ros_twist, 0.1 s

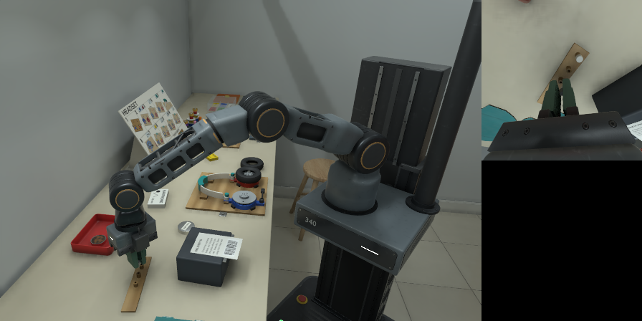R 594 -276 49, -1 0 -100, -100 9 1, 8. Base. Camera 898 312 621, -67 -59 -44, -67 74 3

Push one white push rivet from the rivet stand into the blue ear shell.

twist: {linear: {x: -0.187, y: -0.018, z: 0.088}, angular: {x: -0.01, y: -0.01, z: -0.39}}
gripper: {position: 0.000}
cmd_vel: {linear: {x: 0.000, y: 0.000}, angular: {z: 0.00}}
